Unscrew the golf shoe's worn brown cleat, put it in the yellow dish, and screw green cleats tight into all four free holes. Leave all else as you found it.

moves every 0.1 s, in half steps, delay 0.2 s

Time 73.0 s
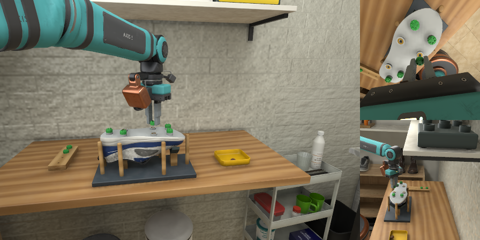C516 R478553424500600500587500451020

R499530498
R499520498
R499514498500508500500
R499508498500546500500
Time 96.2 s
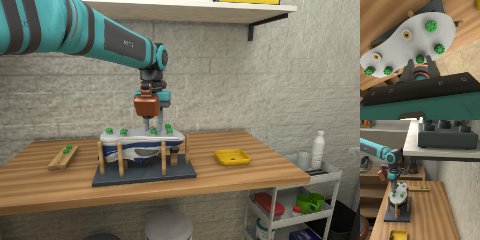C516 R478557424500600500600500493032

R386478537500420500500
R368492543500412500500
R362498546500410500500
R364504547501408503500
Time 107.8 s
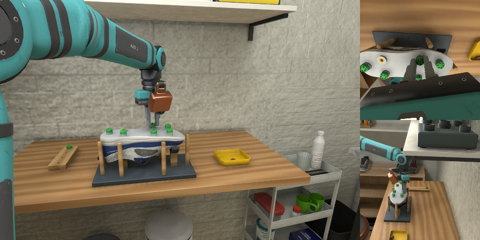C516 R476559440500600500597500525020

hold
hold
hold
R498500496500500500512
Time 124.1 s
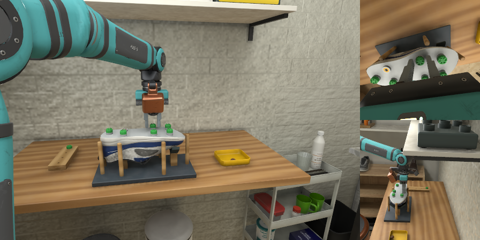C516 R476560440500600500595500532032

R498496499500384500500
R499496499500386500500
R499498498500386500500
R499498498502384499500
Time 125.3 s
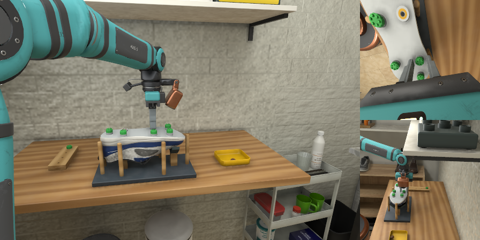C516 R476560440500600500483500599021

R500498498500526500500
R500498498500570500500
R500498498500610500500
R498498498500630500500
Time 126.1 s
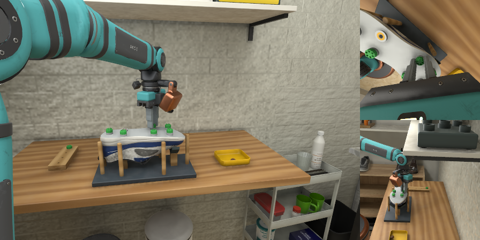C516 R476560440500600500555500583021

R498498499500618500500
R498498499499586502500
R498498498500550502500
hold
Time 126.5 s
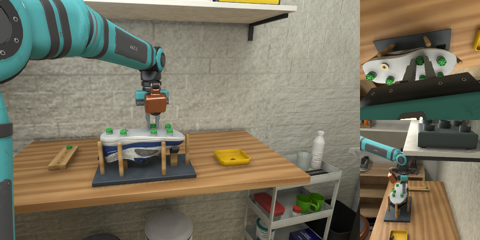C516 R476560440501600500598499518021

R500498498502510500500
hold
hold
hold
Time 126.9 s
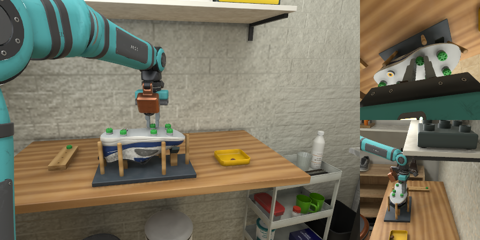C516 R476560440500600500600500497021

R498498498500502500511
hold
hold
hold
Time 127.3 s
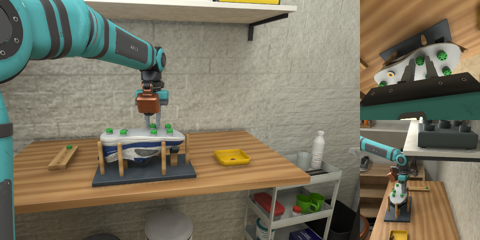C516 R475560440500600500600500496032

R500486498500496500500
R500466498500492500500
R486454503500476500500
R462454509500456500500
R428478520500428500500
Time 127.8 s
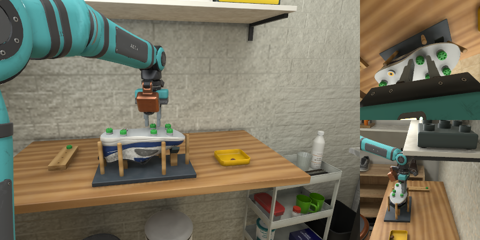C516 R476557441500600500600500498032

R397506530500404500500
R375532536500386500500
R362546539500376500500
R360548540500374500500
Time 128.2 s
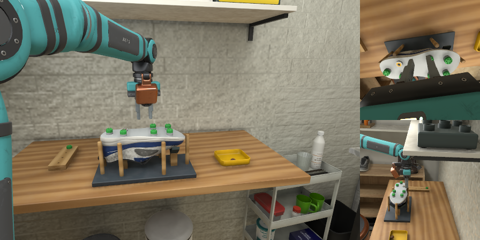C516 R463555444500600500590500543032

R359550538501372501500
R360548540501372502500
R359550539501372502500
R360550540500372502500
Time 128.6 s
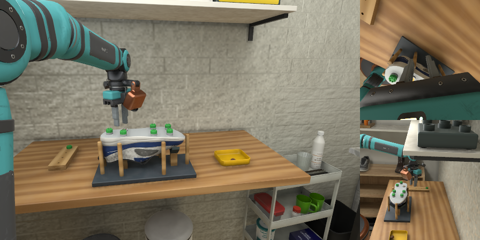C516 R441562451501600499544500590032

R360550540500372502500
R361548541502372502500
R360548542501372503500
R365548538502378501500
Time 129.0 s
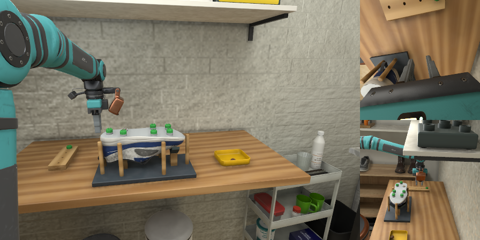C516 R413573459501600499457501591032

R377544534501388501500
R400534530501408502500
R428524521501432502500
R458514512501460502500
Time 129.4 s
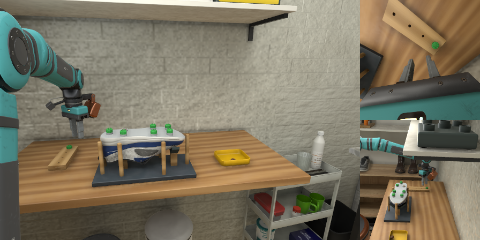C516 R390581466501600500408501539032

R482504504500482502500
hold
hold
hold
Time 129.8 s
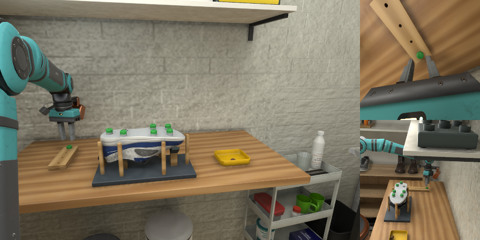C516 R382584468501600500401501515032

hold
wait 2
R504498499
hold
hold
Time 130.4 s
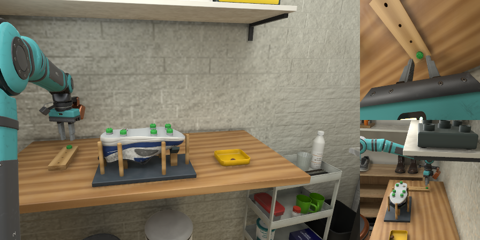C516 R382584468500600500401500515032

R502496498
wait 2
R502514498
R499530496
R499540496
R499536496
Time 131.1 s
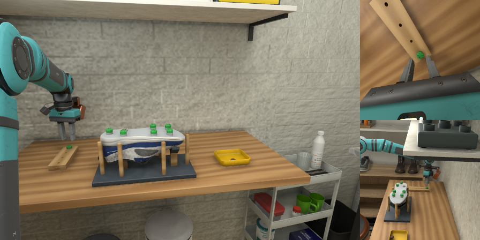C516 R382585468500600500401500515032

R502526498
R502518498
R502508500
hold
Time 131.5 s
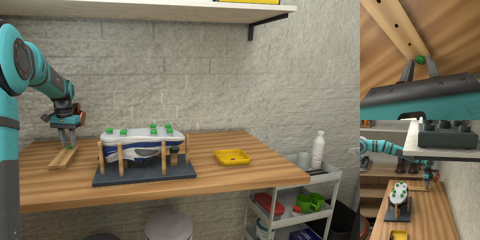C516 R382591468500600500401500515032

hold
R502498498500500500468
hold
hold
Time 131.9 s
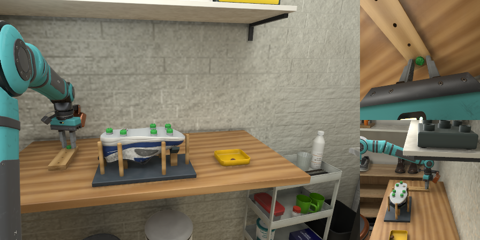C516 R382593468500600500401500515032

hold
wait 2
R502476498500492500500
R505452495500478500500
R526418486500442500500
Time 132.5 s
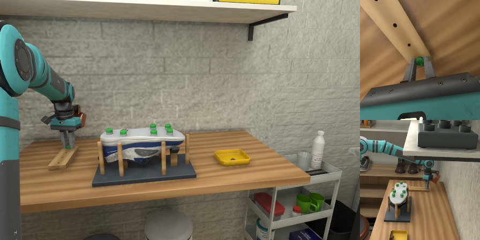C516 R382593468500600500401500515020

R550400475500408502500
R571394463500384502500
R583398458500378500500
R589404457500378500500
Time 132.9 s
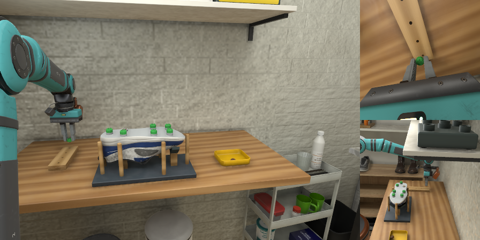C516 R387579466500600500403500477020

R590408455500378500500
R594414454500378500500
R596422451500380500500
R600438449499382498500
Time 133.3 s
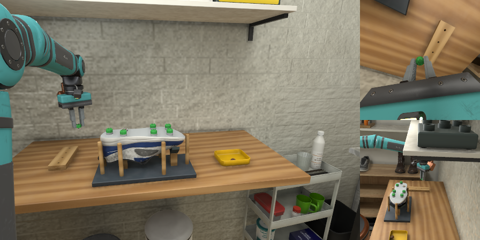C516 R402563458499600500445500416020

R605458446499384498500
R608476446500386498500
R611488446500388500500
R612494444500388500500
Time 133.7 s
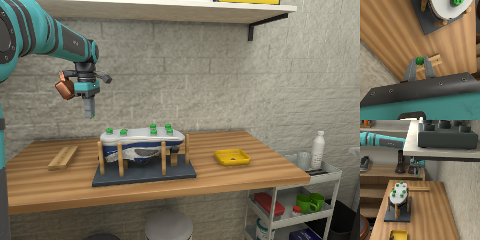C516 R420553450500600500514500401020

R610498445499390497500
R607500445499392497500
R592500454500406497500
R569500464499430498500
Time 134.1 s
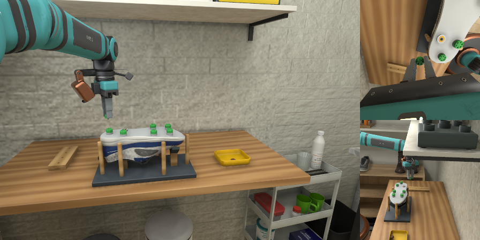C516 R440552440499600500574501432020

R541500479499456498500
R519500489
R505498496
hold
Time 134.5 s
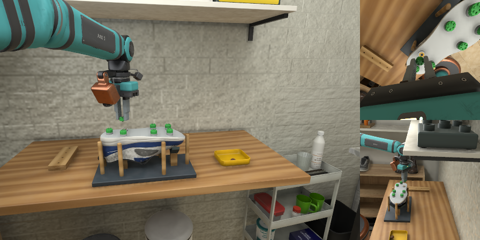C516 R451552434500600500595500467020

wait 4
R497498499
hold
hold
hold
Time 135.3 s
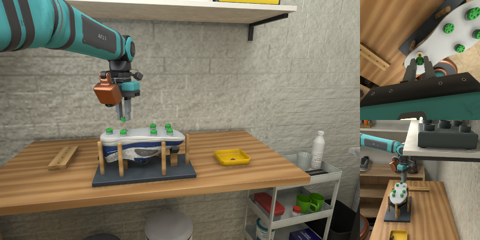C516 R451552434500600500595500468020

R501512497
R501526497
R501534497
R501530497
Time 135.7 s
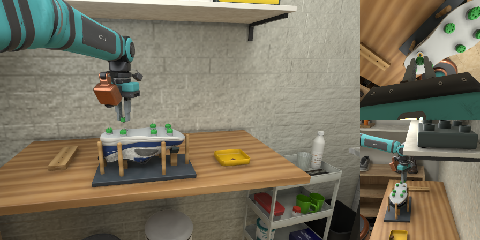C516 R451553434500600500595500468020

R499522496
R499514498500506500500
R499508498500546500500
R501504497500590500500
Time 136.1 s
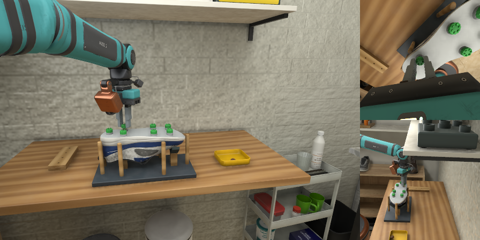C516 R451559434500600500595500468020

R501504497500624500500
R501504497500634500500
R500504497501638501500
R501504498502638501500
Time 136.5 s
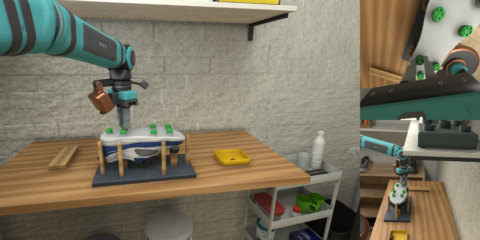C516 R451559434500600499557499418020

R501504498502638501500
R500504498500638500500
R500504498500638500500
R501504498500638500500
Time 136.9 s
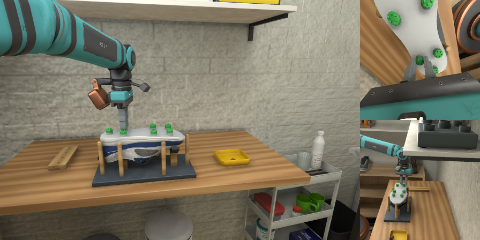C516 R451559434500600500477500403020

R501504497502636499500
R500504497502638499500
R500502497500638500500
R501502498500638500500
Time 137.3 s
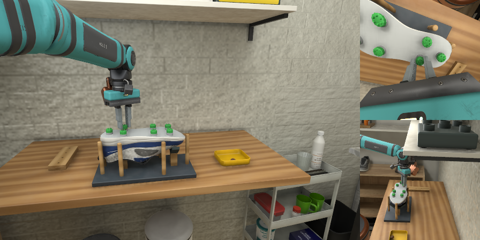C516 R451559434500600500413500451020

R501502498500636500500
R500502498500636500500
R500502498500638500500
R499502498500638500500
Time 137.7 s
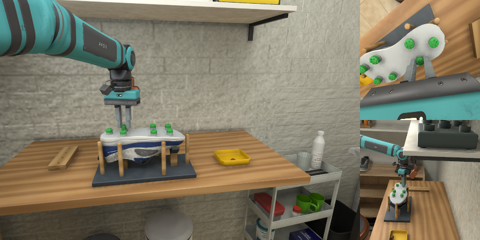C516 R451559434500600500402500522020

R501502497500638500500
R500502497500638500500
R501502498500638500500
R501502498500638500500
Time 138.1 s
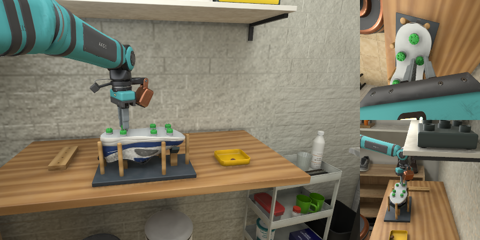C516 R451559434500600500451500587020

R500502498500638500500
R500502498500638500500
R500502498500636500500
R501502497500636500500
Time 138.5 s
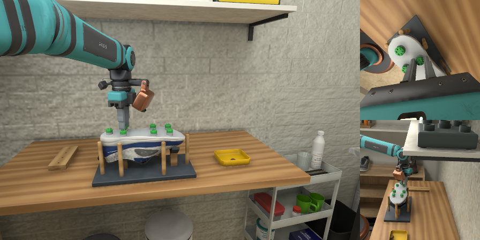C516 R451559434500600500542500591020

R500502497500638500500
R501502498500630500500
R501502498500592500500
hold
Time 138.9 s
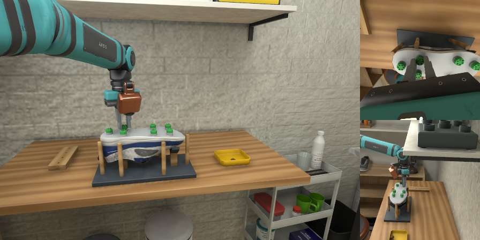C516 R451559434500600500592500539020

hold
hold
hold
R500502498500502500512
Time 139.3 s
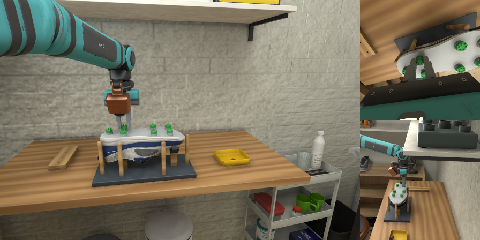C516 R451559434500600500599500511020

hold
hold
hold
R500496498502474502500
R500496498502430502500
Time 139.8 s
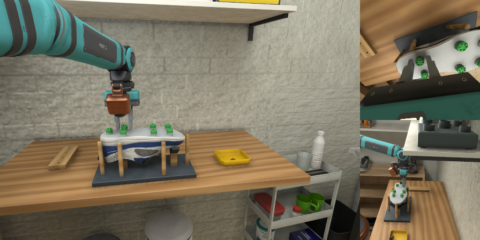C516 R451560434500600499600500510032

R500498498500390500500
R499498498500370500500
R499498497500364500500
R500496497500364500500
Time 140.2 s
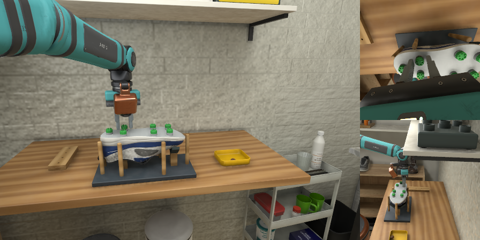C516 R451560434500600500591500542032

R500496497502364499500
R499498498502364499500
R499498498500364500500
R500498498500364500500
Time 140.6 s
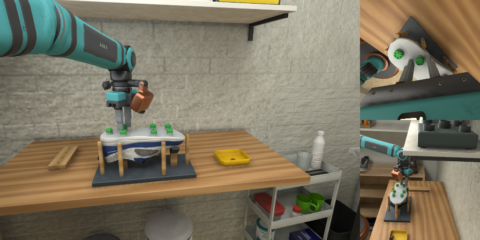C516 R451560434500600500530500596032

R500498498500364500500
R501498498502362501500
R499496497502362501500
R500496497500364500500
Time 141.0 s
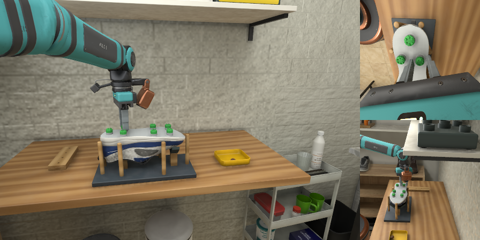C516 R451560434500600500440500580032

R499496498500364500500
R499498498500364500500
R500498498500364500500
R500498498500364500500
